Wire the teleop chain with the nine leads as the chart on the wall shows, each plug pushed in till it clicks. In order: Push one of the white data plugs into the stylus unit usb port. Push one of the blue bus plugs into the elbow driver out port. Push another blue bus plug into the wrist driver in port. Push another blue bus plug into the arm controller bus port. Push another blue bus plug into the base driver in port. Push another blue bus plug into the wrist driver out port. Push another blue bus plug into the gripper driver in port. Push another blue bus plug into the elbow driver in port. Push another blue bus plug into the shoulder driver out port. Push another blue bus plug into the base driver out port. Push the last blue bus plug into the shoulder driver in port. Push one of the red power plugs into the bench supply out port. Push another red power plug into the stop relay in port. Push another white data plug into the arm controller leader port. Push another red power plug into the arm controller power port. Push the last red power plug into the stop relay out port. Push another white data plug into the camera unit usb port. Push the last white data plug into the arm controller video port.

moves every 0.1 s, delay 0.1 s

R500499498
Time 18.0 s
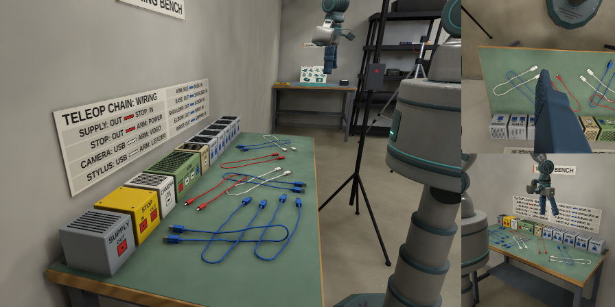C520 R601518541500600500450500413090e634384483

R501500498
R501503498e499505501
R501507499e499509501
R500511498e499514500
R500514499e499517500
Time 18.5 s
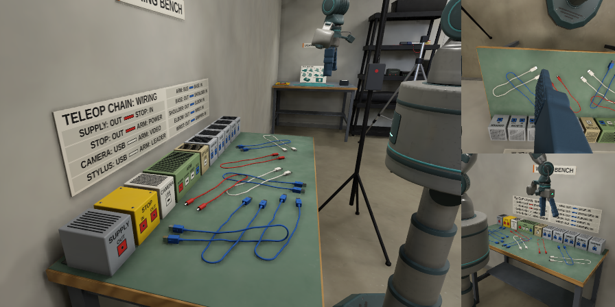C520 R601522540500600500450500413090e634387484

R501518498e499520501
R501522499e498522503
R500524498e497523504
R500522498e498522503
R500520498e499521501
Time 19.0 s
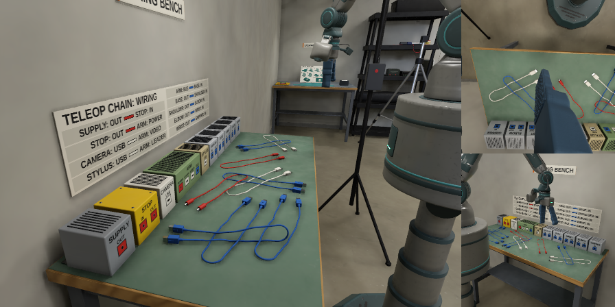C520 R601534540500600500450500413090e634399484

R501519499e499521501
R501519499e499521501
R501518499e500521500
R500519498e500522500
R500520498e499522500
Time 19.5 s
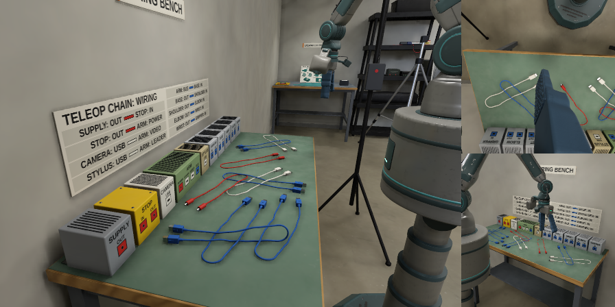C520 R601545540500600500450500413090e634410484

R500521498e499522501
R501520499e499522501
R501520499e499522501
R500519499e499522501
R500520498e499522501
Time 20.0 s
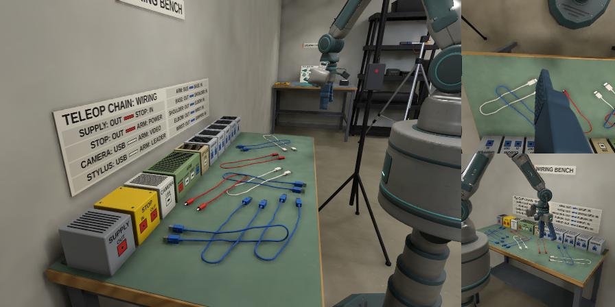C520 R601555540500600500450500413090e634419484

R500519498e499522500
R501520499e499522501
R501519499e499521501
R500520499e499521501
R500520498e499522501
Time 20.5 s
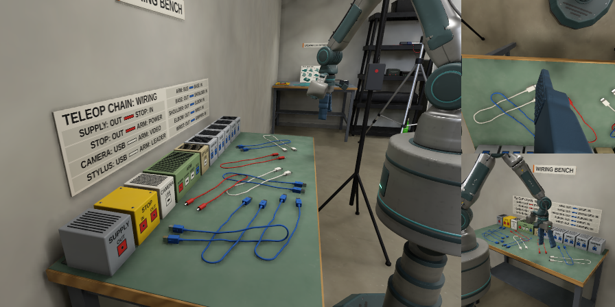C520 R601567540500600500450500413090e634431484

R500520498e499522501
R501519499e499521501
R501519499e499521501
R500519499e499521501
R500518499e499521500
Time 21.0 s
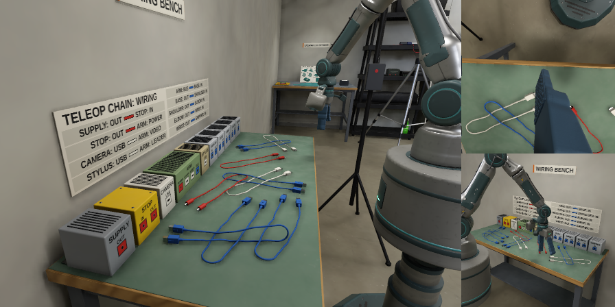C520 R601579540500600500450500413090e634444484

R500518499e500521500
R501520498e499522500
R501520498e499522501
R500518499e500521500
R500514499e501520498
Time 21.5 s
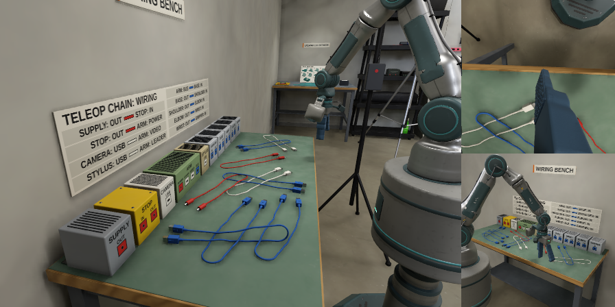C520 R601589540500600500450500413090e634453484

R500510499e501516498
R501506499e500509500
Re499504501
hold
hold
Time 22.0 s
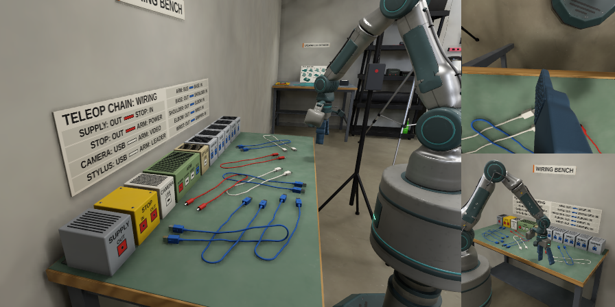C520 R601593540500600500450500413090e634460483

hold
R488495484499513501494
R476490470497527503487
R470491462497533503500
R470495463497534504486
R469498462497535505500
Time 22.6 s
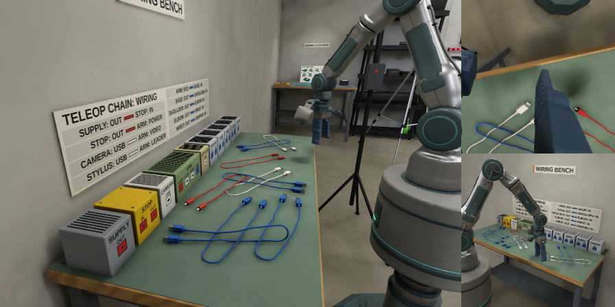C520 R591591529496600497421495439073e633457476

R469498462497535506493
R469498462498535506500
R469497463499535506494
R468497464500534506500
R469497464500534506493
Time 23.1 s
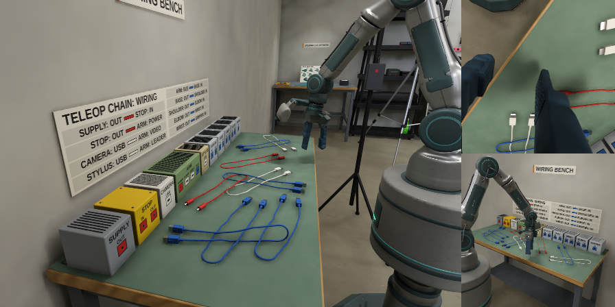C520 R576590511487599500401487493057e631455468

R471498465500533506500
R473497468501531505493
R475498470502529505500
R477499472502527504500
R479501474502526504496
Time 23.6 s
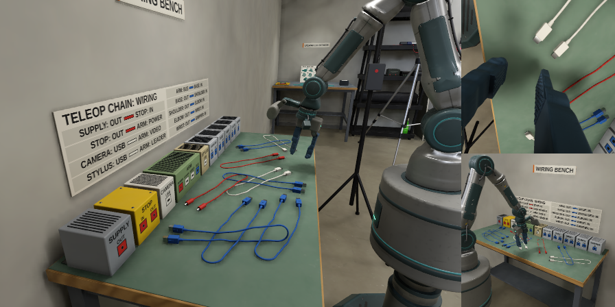C520 R560589494481597512416477549043e627454457

R480510477502524503500
R483519480502520503500
R490515488501512502500
hold
hold
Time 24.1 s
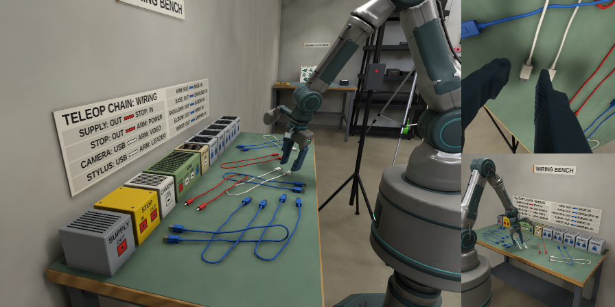C520 R550595483484596523442472576039e617457453

hold
hold
hold
hold
R502498500
hold
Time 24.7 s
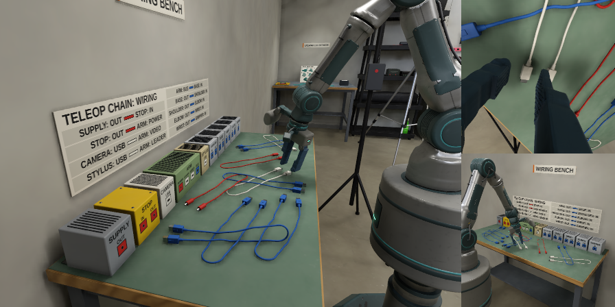C520 R550595483483596523442472576039e617457453

hold
hold
R499510500500501500484
R498519501
R498519501500501500500
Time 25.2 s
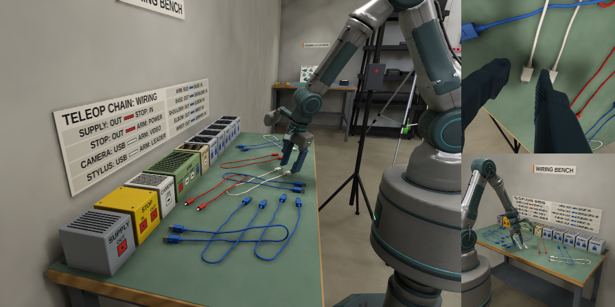C520 R550599483484596523442472577039e613459454

R500513501
R502507500500500501496
R502504499
R501501499500500500500
hold
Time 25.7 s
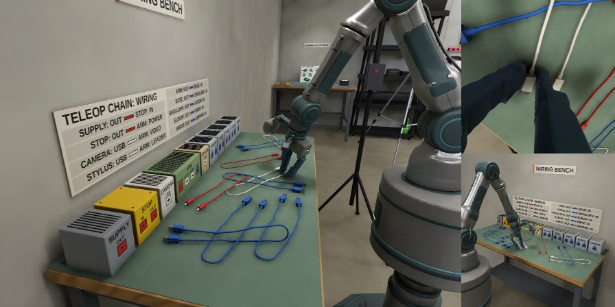C520 R550604483483596523443472577020e610461455

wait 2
R501500500
R501501500
R501502500
R501501500
R501501500
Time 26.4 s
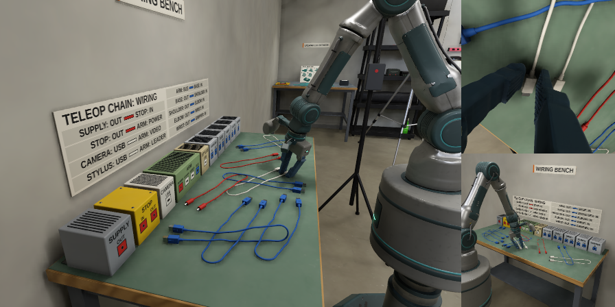C520 R550605483483596523443472577020e609461455

R501501500
R501502500
R501499500
hold
hold
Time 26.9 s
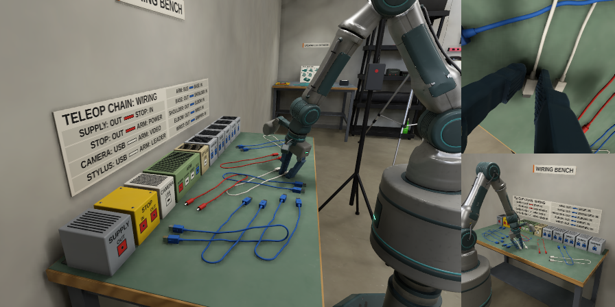C520 R550605483483596523443472577020e609462455

hold
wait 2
R502501500
R502502500500500501481
hold
hold
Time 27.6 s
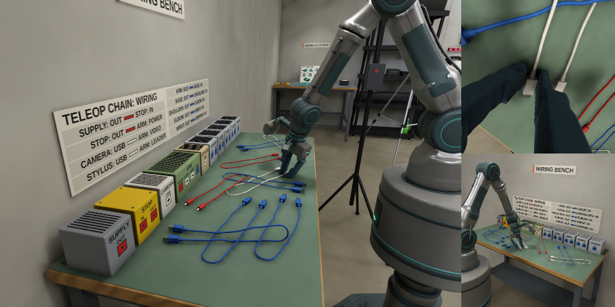C520 R550605483483596522443472577019e609461455

R501501501
hold
hold
R501482501500499500500
R498463500500496500500
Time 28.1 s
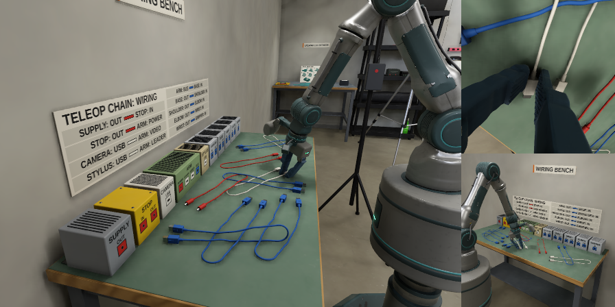C520 R550603483483596523442471577015e611460455

R489457498500485500500
R478465498500474500500
R471479498500467500500
R469490498500464501500
R469497497500464501500
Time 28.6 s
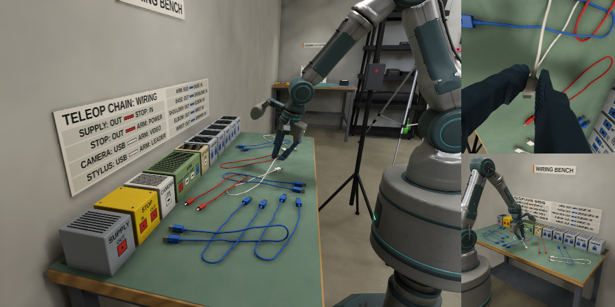C520 R538588483475596513414472542015e617457454

R470498497500464501500
R470499497500463501500
R469499498500461502500
R468499498499460502500
R469498498499460501500
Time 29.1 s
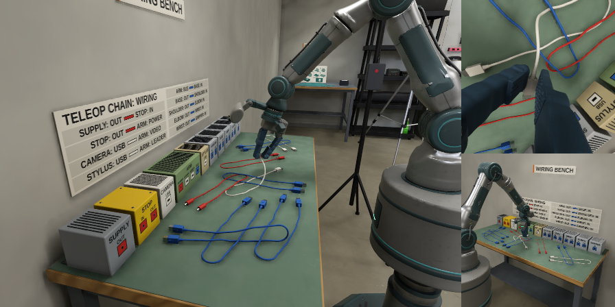C520 R521588482471596494407471476015e607464461

R470498499499460501500
R471499499500460502500
R470500500499461502500
R469501501499461501500
R467506504499465500500
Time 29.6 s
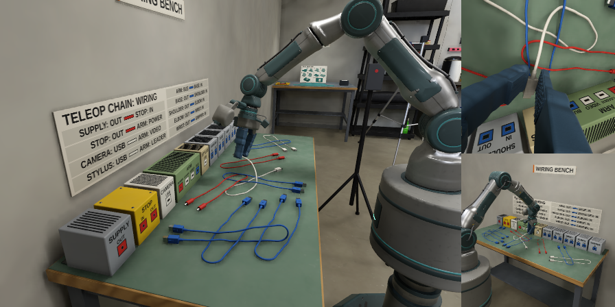C520 R505588482481595476442469424015e595474467

R465511505500472501500
R468515506500481501500
R474516506500491501500
R483511504
R493504502
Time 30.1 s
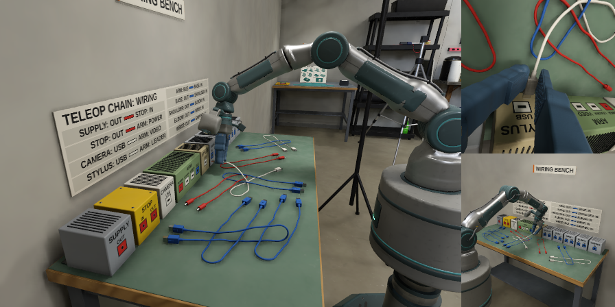C520 R489596485491595470474469409015e578496473

hold
hold
hold
R500499500
R498499501
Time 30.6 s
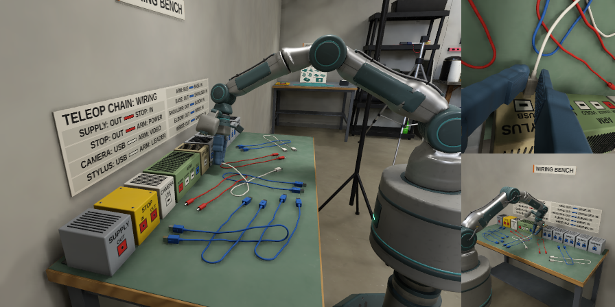C520 R488597485490595470474469409015e577498473

R496499501
R496500502
R496500502
R496499502500500500500
R495498501
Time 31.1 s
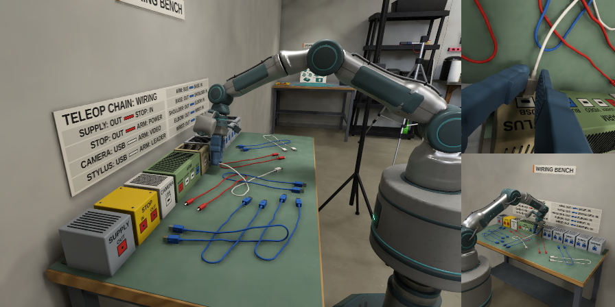C520 R485597486490595470474469409015e575501474

R496499501
R496499501
R495498502
R495498502
R494498502
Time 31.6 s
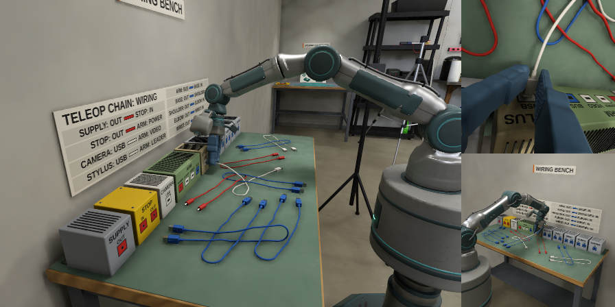C520 R483597487491595470474469409015e573505474

R494498503
R495498502
hold
hold
R500498501
R501498501500500501514
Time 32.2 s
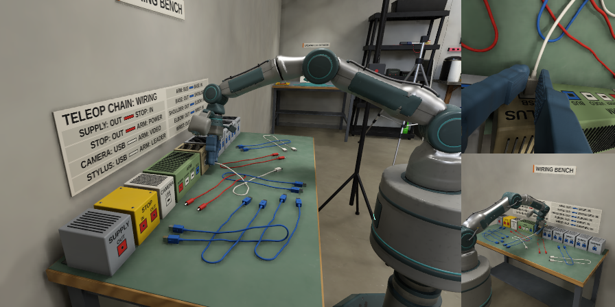C520 R481597487491595470474469409015e572507474

R501498500500500501507
hold
hold
R502498501
hold
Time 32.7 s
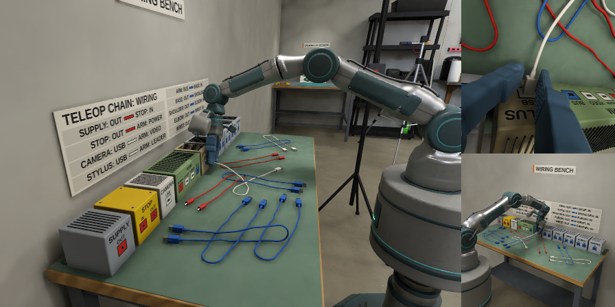C520 R481597487491595470474468409022e573506474

R502495500
R504482499
R509468497
R519465494
R529471492
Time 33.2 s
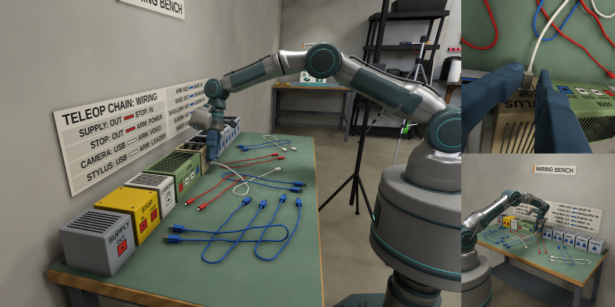C520 R483590487490595470474468409022e575501473

R538483490
R544493488
R547498487
R548499488
R548499488
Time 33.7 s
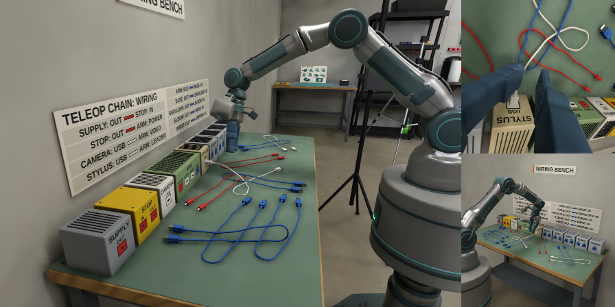C520 R502583480490595470474468409022e590480469

R544499488
R528499493
R510499498
hold
hold
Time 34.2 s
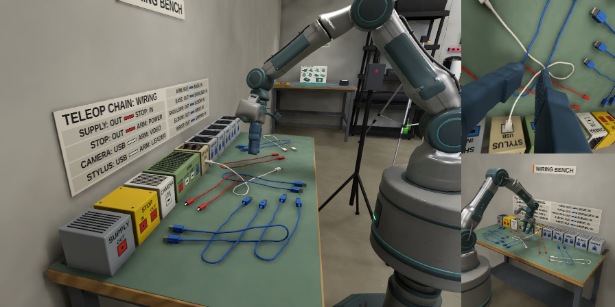C520 R520583476490595470474468409022e600469465

B501499500
B506494500
B515485500
B526474500
B534466500
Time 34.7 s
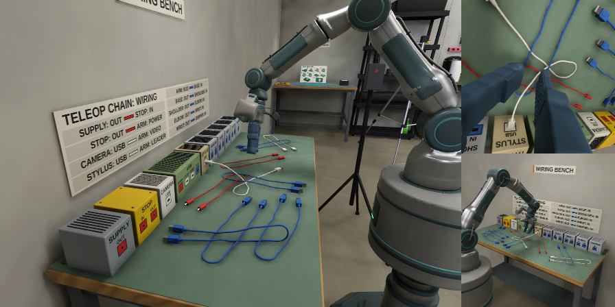C520 R518583479490595470474469409022e599469469

B539461501
R502498499 B540460501
B537463500
B531469500
B522478500
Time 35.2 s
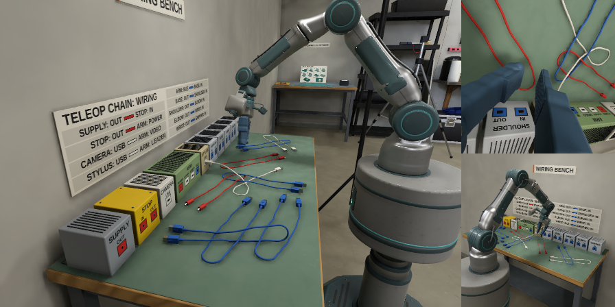C520 R511583509491595470474468409022e591469500

B510489500
hold
hold
hold
hold
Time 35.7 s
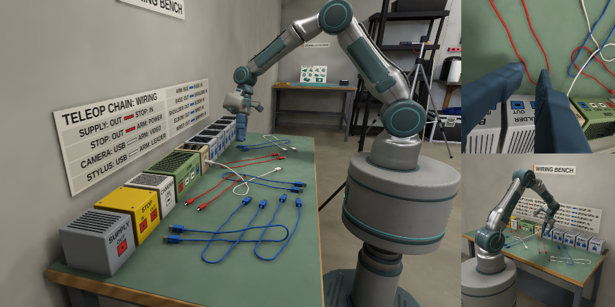C520 R510583514491595470474469409022e590469504

hold
hold
R505499524504489499504
R509499548507478499508
R510499560508474499500
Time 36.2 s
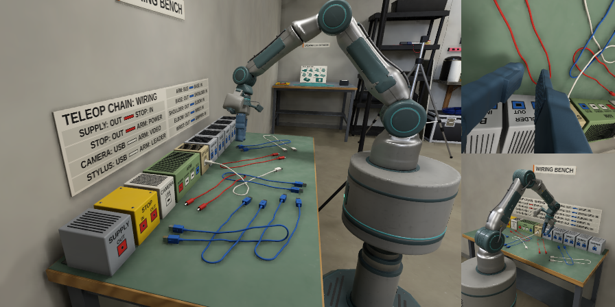C520 R511583521495596473484472405025e589471507

R510499559509474500503
R510499558509473500500
R509500557509474501503
R508508552509477502500
R507517543507481502500
